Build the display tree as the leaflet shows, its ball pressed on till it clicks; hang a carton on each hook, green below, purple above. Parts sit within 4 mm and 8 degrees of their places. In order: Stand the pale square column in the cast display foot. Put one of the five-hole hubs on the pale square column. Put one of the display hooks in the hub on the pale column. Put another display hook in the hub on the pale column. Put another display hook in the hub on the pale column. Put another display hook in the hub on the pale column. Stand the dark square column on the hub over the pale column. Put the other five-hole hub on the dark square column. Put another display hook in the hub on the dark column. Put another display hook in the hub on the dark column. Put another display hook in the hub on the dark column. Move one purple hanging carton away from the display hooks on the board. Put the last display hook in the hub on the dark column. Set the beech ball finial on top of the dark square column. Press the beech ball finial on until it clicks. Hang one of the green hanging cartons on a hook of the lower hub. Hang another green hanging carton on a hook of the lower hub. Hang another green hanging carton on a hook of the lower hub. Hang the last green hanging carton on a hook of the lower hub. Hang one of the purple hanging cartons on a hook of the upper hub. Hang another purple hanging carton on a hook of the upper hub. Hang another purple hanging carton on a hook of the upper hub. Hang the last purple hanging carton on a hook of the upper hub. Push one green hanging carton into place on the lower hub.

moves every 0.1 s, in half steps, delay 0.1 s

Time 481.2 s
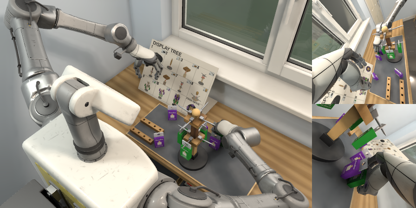C546 R564781466513592538432480571050t513517634i525584636m506583635r489543572e582711347 L482710496500600500400500500053t513484634i526415636m507414636r489456571e382623477

Rt501504500i500495500m500495500
Rt501504500i500495500m500495500
Rt500499500i500498500m501500500
Rt500505499i500498499m500498499r500500499
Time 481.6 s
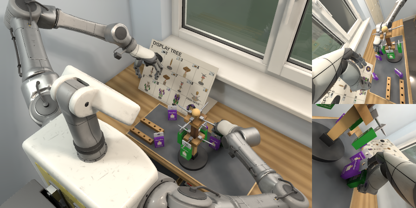C546 R564781466513592538432480571043t514520634i525579636m506579636r489543572e582711347 L482710496500600500400500500053t513484634i526415636m507414636r489456571e382623477

Rt501511498i500496499m500496498r500500497
Rt501515498i499494499m500493498
Rt501514498r500500497
R497482497t501514498i499492499m500493499r500500497
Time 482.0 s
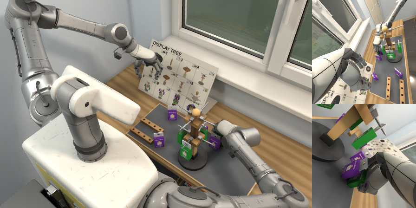C546 R564781466513592538432481571041t514522634i525579635m507579635r489543569e582711347 L482710496500600500400500500053t513484634i526415636m507414636r489456571e382623477

R499454498t501514498r500500497
R500426497t501514497r500500497
R500404497t501514498m499493498r500501497
R498394491500492500500t501514498r500501497
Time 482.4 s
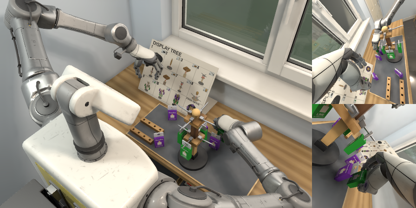C546 R564770466513592538432480571040t514522634i525578636m507578635r489544565e585708346 L482710496500600500400500500053t513484634i526415636m507414636r489456571e382623477

R496396480500478500500t501514498r500501497
R497408466498464501500t501515497r500501497
R495430454498450501500t501515497i500494499e531424500
R493448448498442501500t501515497r500501498
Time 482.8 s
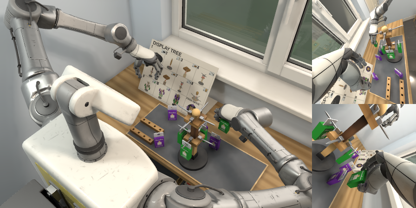C546 R563748460505592540417481553040t514522634i525578636m506578635r489545561e595689343 L482710496500600500400500500053t513484634i526415636m507414636r489456571e382623477

R489458447498438501500t501515497r500501499
R490470448497436503500t501514497
R489480449497436503500t501514497
R490490451498438501500t501514497 L500498497
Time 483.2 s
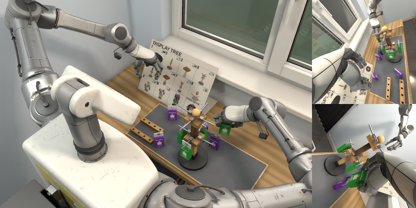C546 R561742450489592538403482516040t514521634i526578636m506578635r489546560e596687343 L482710496500600500400500500053t513484634i526415636m507414636r489456571e382623477

R491500450498438501500t501515497
R489508449497438500500t501515497e486498546
R489516449497438500500t501515497e485498550
R490526451497438500500t501514497e480504548
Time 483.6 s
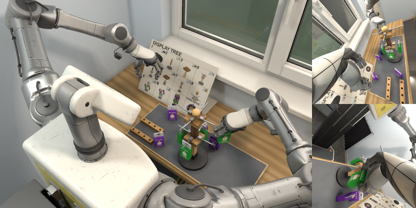C546 R559742440474592530406482472040t514522634i526578636m506578635r489546560e594687349 L482710496500600500400500500053t513484634i526415636m507414636r489456571e382623477

R490538451497438500500t501514497e476512549
R482544457497438500500t501514497e470518554
R472548466497440500500t501515497e465520558
R463544484499452498500t501515497
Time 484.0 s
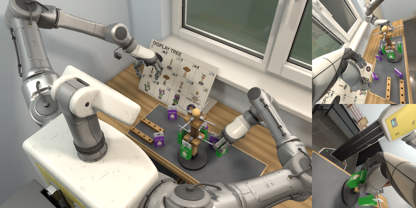C546 R554752429463592512432482429040t514521634i526578636m506578635r489546560e588690360 L482710496500600500400500500053t513484634i526415636m507414636r489456571e382623477

R457532508499472498500t501515497
R465518514499488498500t501514497
R482506507t501514497
R497500500t501514497
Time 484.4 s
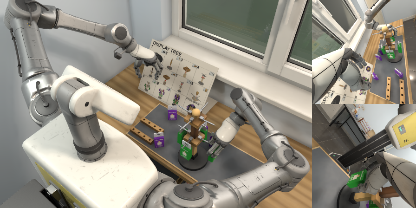C546 R548757431462592507441482421040t514521634i526578636m506578635r489546560e583693366 L482710496500600500400500500053t513484634i526415636m507414636r489456571e382623477

R502500496500500500500t501515497
Rt501515497
Rt501515497
Rt501514497
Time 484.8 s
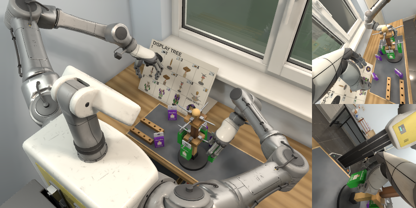C546 R548757431462592507441481421040t514521634i526578636m506578635r489546560e583693367 L482710496500600500400500500053t513484634i526415636m507414636r489456571e382623477

R494498502502500499500t501514497
R488502510504498499500t501514497
R480504517504498499500t501515497
R473504520t501515497
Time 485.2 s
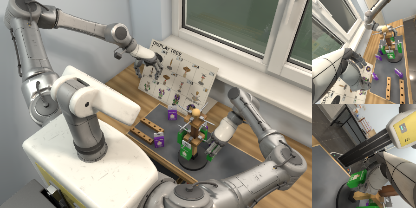C546 R545758433462592508442483420040t514521634i526578636m506578635r489546560e581694369 L482710496500600500400500500053t513484634i526415636m507414636r489456571e382623477

R474504519502500499500t501514497
R476506515t501514497i499493498
R484504509t501514497
Rt501515498i499493499
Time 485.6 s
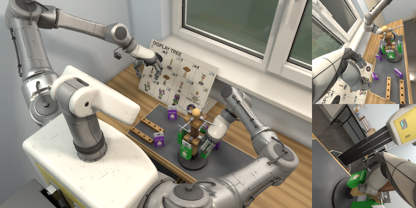C546 R541760437463593508442484420040t514521634i526578635m506578635r489546560e578695372 L482710496500600500400500500053t513484634i526415636m507414636r489456571e382623477

Rt501515498m500494498
R500498497t501515498
Rt501515497
R500498497t500507499i499497499m500497499
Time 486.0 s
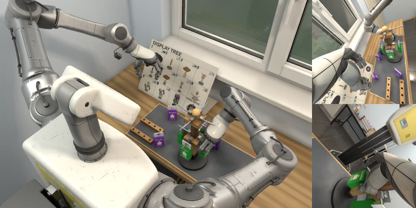C546 R540760438463592508442484420040t514522634i526578636m507578635r489546560e578695373 L482710496500600500400500500053t513484634i526415636m507414636r489456571e382623477

R503500497t500499500i500500499m500499500
R505500496i500501500m500501500
hold
Rt500499500i500501501m500501500
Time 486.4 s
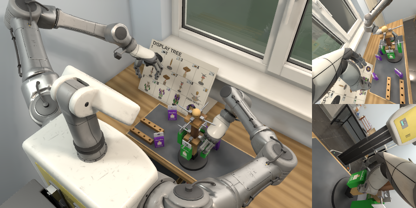C546 R541760438463592508442484420044t514520634i526580635m507580635r489546560e578695373 L482710496500600500400500500053t513484634i526415636m507414636r489456571e382623477

Ri500501500m500501500
R506490492t499495500i500505500m500505500
R517472486i500506500m500506500r500498505e513480494
R530458480t500497500i500504500m500504500
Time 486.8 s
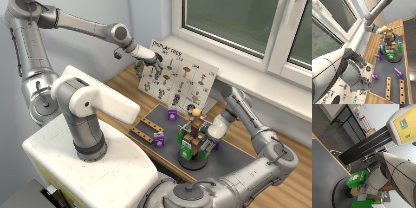C546 R542759437463593508442484420050t513517634i526583636m507583635r489546560e578695372 L482710496500600500400500500053t513484634i526415636m507414636r489456571e382623477

R540454476500502500500r500499506
R552466475493516498500t500501500r500499506
R568486472486536496500r500499506
R576504472482548494500
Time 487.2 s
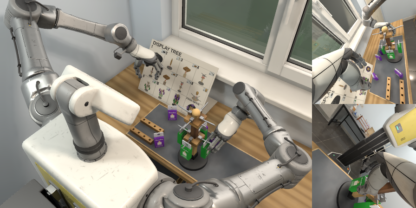C546 R552751433465593509435483426054t513516634i526585636m507586635r489544568e585689367 L482710496500600500400500500053t513484634i526415636m507414636r489456571e382623477

R577512474479554491500e525490461
R567512483481554490500
R549510496481554490500
R533512511481556490500
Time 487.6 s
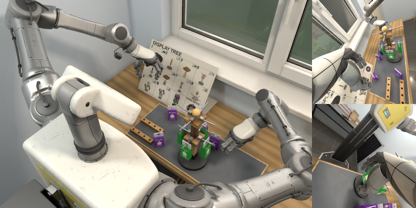C546 R569754429476597506408479466053t513516634i526585636m507586635r489543571e591688356 L482710496500600500400500500053t513484634i526415636m507414636r489456571e382623477

R519512523481556490500
R507512533482554491500e498498507
R495512544482554491500e494496518
R478512558482554491500e489498527
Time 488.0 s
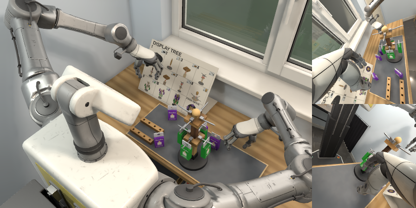C546 R572757435483599500402483503053t513516634i526585636m507586635r489543571e591687355 L482710496500600500400500500053t513484634i526415636m507414636r489456571e382623477

R461512572482554491500
R449510582484552490500
R440510587484552490500
R445516578487544490500e465498561
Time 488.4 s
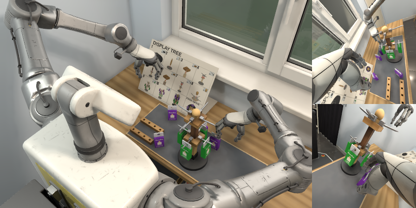C546 R564760451488599491410493544053t513516634i526585636m507586635r489543571e588687362 L482710496500600500400500500053t513484634i526415636m507414636r489456571e382623477

R458528559491532492500e465504551
R473526536496520495500e472510535
R486512512
R496502498502502499500
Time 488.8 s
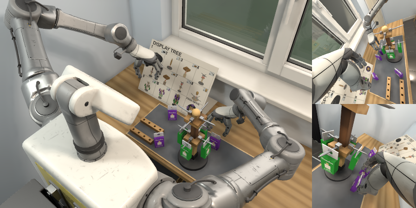C546 R556765462489598486421500562053t513516634i526585636m507586635r489543571e582688372 L482710496500600500400500500053t513484634i526415636m507414636r489456571e382623477

hold
hold
hold
R500498497
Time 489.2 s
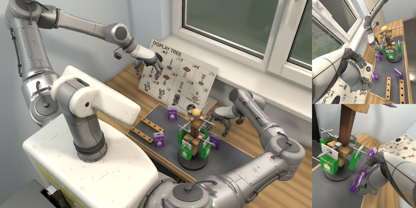C546 R556765462489598486422500562053t513516634i526585636m507586635r489543571e582688372 L482710496500600500400500500053t513484634i526415636m507414636r489456571e382623477

hold
R500508497t499497500i500503500m500503500
R500526497503500500500i500504500
R500540497m500503500
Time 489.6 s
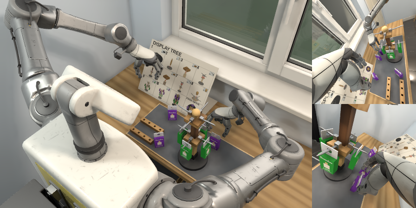C546 R556767462489599486422500562056t513515634i526587636m507587635r489543571e581688373 L482710496500600500400500500053t513484634i526415636m507414636r489456571e382623477

R499546498t500498500
R497544497
R497540497
R500528497
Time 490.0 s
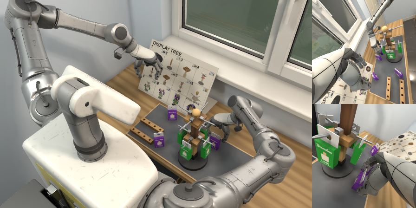C546 R556777462489599487422500562060t512513634i526589636m507589635r489543571e577694374 L482710496500600500400500500053t513484634i526415636m507414636r489456571e382623477

hold
hold
hold
hold
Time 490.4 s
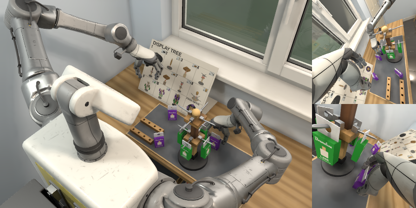C546 R556780462489599487422500562060t512513634i526589636m507589635r489543571e575697375 L482710496500600500400500500053t513484634i526415636m507414636r489456571e382623477

Rt500502500i500499500m500498500
Rt501505500i500495500m500495500
R499498496m500495500
Rt501505500i500495500m500495500
Rt501504500i500495500m500495500
Rt501504500i500494500m500495500
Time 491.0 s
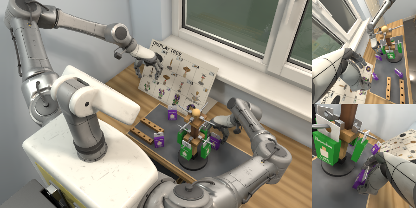C546 R556780462489599487422500562050t513517634i526584636m507584635r489543571e575697375 L482710496500600500400500500053t513484634i526415636m507414636r489456571e382623477

Rt501504500i500494500m500495500
Rt501504500i500494500m500495500
Rt500502500i500498500m500499500
Rt500508499i499497499m500497499r500500498
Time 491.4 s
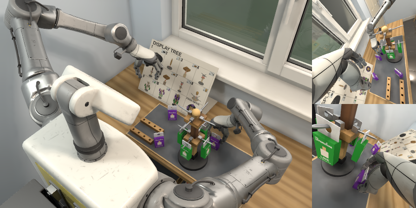C546 R556780462489599487422500562042t514520634i526578636m507579636r489543571e575697375 L482710496500600500400500500053t513484634i526415636m507414636r489456571e382623477

Rt501514497i499495498m500495498r500500497
Rt501515497i499493498m500494498r500500497
R499492496500502500500t501515497i499491499m500492498r500500497
R501470489500512497500t501514498r500500497e526478481
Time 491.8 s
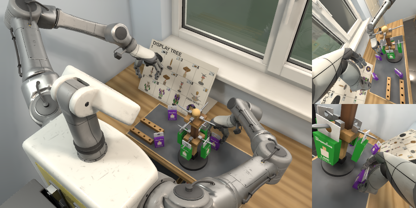C546 R556780462489599487422500562040t514522634i525578635m507579635r489543568e575697375 L482710496500600500400500500053t513484634i526415636m507414636r489456571e382623477

R502444477500524494500t501514498r500500497e555454453
R503430461501542492500t501515497r500501497
R502426446501556492500t501516497i500493498r500501497
R499424440502562493500t501516497r500501497e560448407
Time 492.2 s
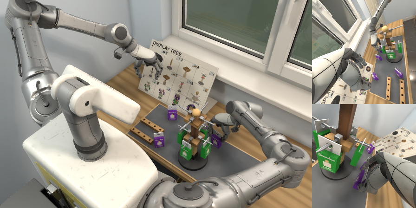C546 R557770458492599489434503575040t514521634i525577636m507578635r489544565e587687365 L482710496500600499400500500053t513484634i526415636m507414636r489456571e382623477

R495424441502562493500t501515497r500501497e540486411
R495428444501564492500t501515497
R497426447502564490500t501515497r500501499
R500426448501564489500t501515497r500502499
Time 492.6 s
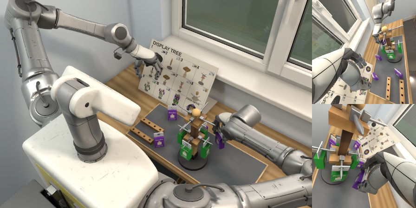C546 R556754446495600493476505597040t514521634i526577635m507578635r489545561e597681345 L482710496500600500400500500053t513484634i526415636m507414636r489456571e382623477

R500426448501566489500t501515497
R501426449499566490500t501515497
R501428449499564490500t501515497
R494430453498564488500t501515497e497486531
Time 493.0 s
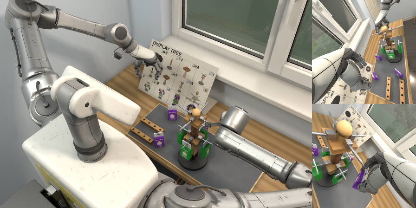C546 R556735434500600497530503595040t514522634i526577635m507578635r489547560e599682336 L482710496500600500400500500053t513484634i526415636m507414636r489456571e382623477

R485436463497560487500t501515497e491486557
R469460492497542490500t501515497e481498576
R459486516496524495500t501515497
R470498517t501515497
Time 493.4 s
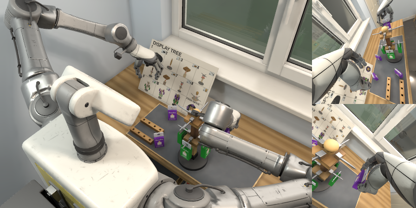C546 R553725429505600497561499579040t514522634i526577635m507578635r489547560e597681345 L482710496500600500400500500053t513484634i526415636m507414636r489456571e382623477

R490500506t501515497
R500500497499500498500t501515497
R502498493499500498500t501515497
Rt501515497
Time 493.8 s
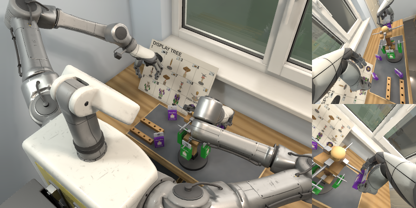C546 R549725431505600495564500577040t514522634i526577635m507578635r489547560e594682352 L482710496500600500400500500053t513484634i526415636m507414636r489456571e382623477

Rt501515497
R500500500t501515497
Rt501515497
R496500498500502500500t501515497
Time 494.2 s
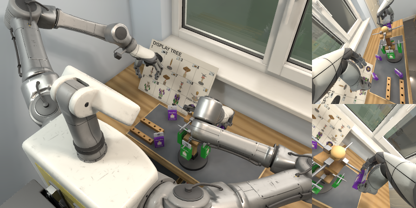C546 R549725431506600495564500577040t514522634i526577635m507578635r489547560e594682352 L482710496500600500400500500053t513484634i526415636m507414636r489456571e382623477

R487500500497504500500t501515497
R480502507496504498500t501515497
R470504517t501515497
R471506522t501515497
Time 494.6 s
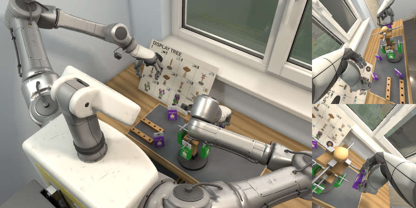C546 R547725432506600493566501575040t514522634i526577635m507578635r489547560e592683356 L482710496500600500400500500053t513484634i526415636m507414636r489456571e382623477

R476506521t501515497e486494533
R483504511t501515497e492482525
Rt501515497m499493498
Rt501515497
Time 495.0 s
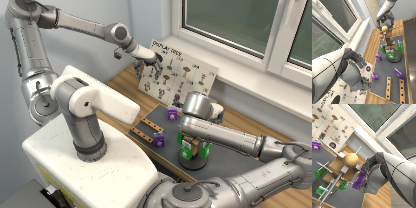C546 R542727437507599492566501575040t514522634i526577635m507578635r489547560e589682363 L482710496500600500400500500053t513484634i526415636m507414636r489456571e382623477

R500498497t501515497
Rt501515497
R497498497t501508499i499496500m500496499 L506510500497500500500t500503500i500497500m500497500
R496500495t500499500i500499500m501500500 L516534507490500501500i500496500
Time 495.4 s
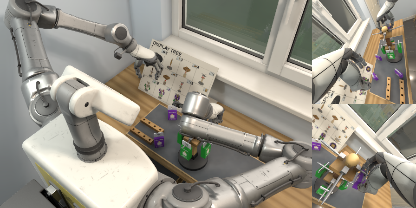C546 R542727437506600493566501575040t514522634i526577635m507578635r489547560e589682363 L482710496500600500400500500053t513484634i526415636m507414636r489456571e382623477

Ri500501500m500501500 L531558515483500501500
R500500497 L544578521477500501500
Rt500500499i500501500m499501500 L549590524473502499500t500501500
Rt500499500i500501500m500501500 L549596524473502499500
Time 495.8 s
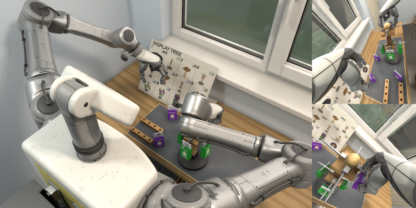C546 R541727437507600493566501575043t513519634i526579636m507579636r489547560e589682363 L488721499499599487400499501059t512487634i526411636m507411636r489456571e391632483

R500486497t499496500i500505500m500505500r500500501e503484503 L546596524475500498500
R502464499t499493500i500509500m500508500r500498505e508452509 L546594524475500498500
R502446499i500509500m500508500r500499505e509440511 L548594522475502498500
R500436497r500499506e507464505 L549596524474502501500
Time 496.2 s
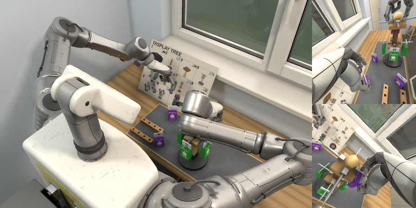C546 R541723437507600493566501575055t513514634i526586636m507586636r489546563e590674365 L499745505499593464400500502060t512487634i526411636m507411636r489456571e411660490

R520444486501488502500t500499500r500499505 L544590521479500500500
R552466466501470504500r500498505 L532580513486500499500
R575480447501456504500r500498504 L518554503493500501500
R585488439502452506500 L509522495
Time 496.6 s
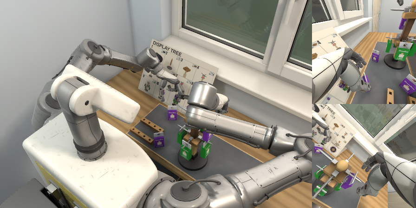C546 R548713433506600494554502584060t512512634i526589636m507589636r489544570e598669348 L507764509499586450400500504060t512487634i526411636m507411636r489456571e428681487

R586490438502450506500
R586492440502450506500e520458344
R586494443502450506500e507448353 Le510506497
R588494444504450507500
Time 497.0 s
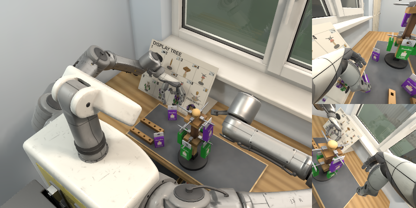C546 R567711421504600497520502598060t512512634i526589636m507589636r489543571e604660316 L508765509498587450400500503060t512487634i526411636m507411636r489456571e428681486

R585494446504452507500
R578492450504456505500
R556492463503470503500
R525494484501486502500
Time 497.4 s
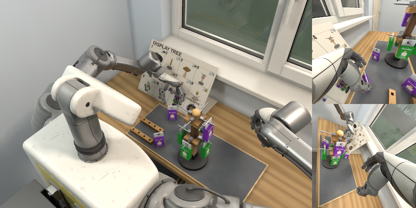C546 R582710411501600499488501599060t512512634i526589636m507589636r489543571e602652300 L508765509498587450400500503060t512487634i526411636m507411636r489456571e428681487

R506498495
hold
hold
hold
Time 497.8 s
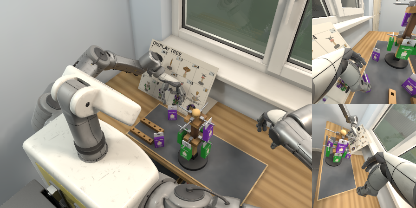C546 R586710410501600500482500598060t512512634i526589636m507589636r489543571e601649297 L508765509498587450400500503060t512487634i526411636m507411636r489456571e428681486

hold
hold
R497498500
R496498501 L496498498
hold
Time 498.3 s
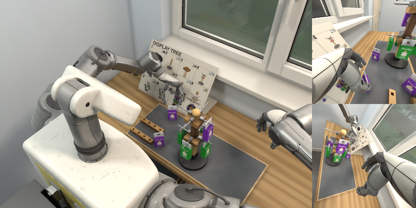C546 R586710410501600500482500598060t512512634i526589636m507589636r489543571e601650297 L508765509498587450400500503060t512487634i526411636m507411636r489456571e428681487

hold
hold
L497518497
L496540498
L497550497
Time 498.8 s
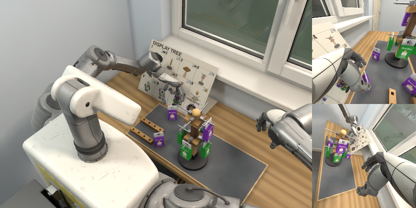C546 R586710410501600500482500598060t512512634i526589636m507589636r489543571e601650298 L508767509498587450400500503060t512487634i526411636m507411636r489456571e429683486

L499548498502500499500
L497546497
L497538497
L497522497
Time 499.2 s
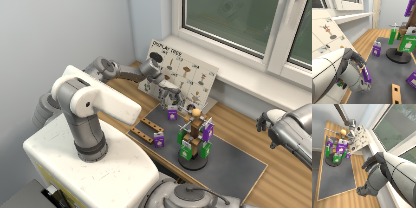C546 R586710410501600500482500598060t512512634i526589636m507589636r489543571e601650298 L508779509499587450400500504060t512487634i526411636m507411636r489456571e435696480

hold
hold
hold
Lt501497500i500503500m499504500
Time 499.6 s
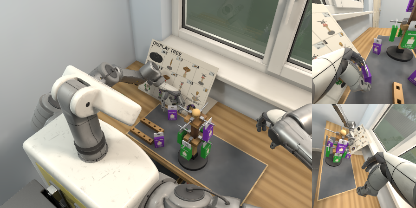C546 R586710410501600500482500598060t512512634i526589636m507589636r489543571e601650298 L508781510499587450400500503060t512487634i526411636m507411636r489456571e436697480

Lt501495500i500504500m499506500
Li500504500
Lt501496500i500505500m500506500
Lt501496500i500506500m500506500
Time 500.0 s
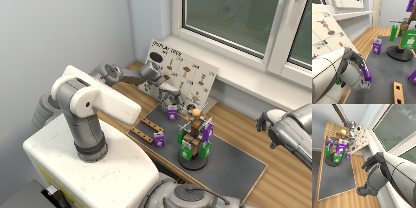C546 R586710410501600500482500598060t512512634i526589636m507589636r489543571e601650298 L508781510499587450400500503050t513482634i526415636m506418636r489456571e436697480

Lt501496500i500506500m500506500
Lt501496500i500507499m500506499
Lt500501500i500507500m500501500
Lt500499500i500502500m500501500
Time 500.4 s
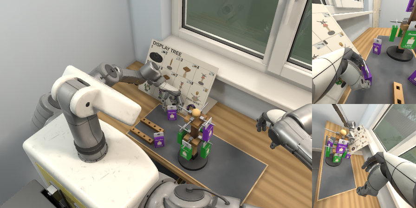C546 R586710410501600500482500598060t512512634i526589636m507589636r489543571e601650298 L508781510499587450400500503042t513481634i526422636m506422636r489456571e436697480

Lt501493499i499502499m500503499
Lt501486498i499504499m500506498r500500497
Lt501483497i499507498m500508497
L495484491500496500500t501485498r500500497
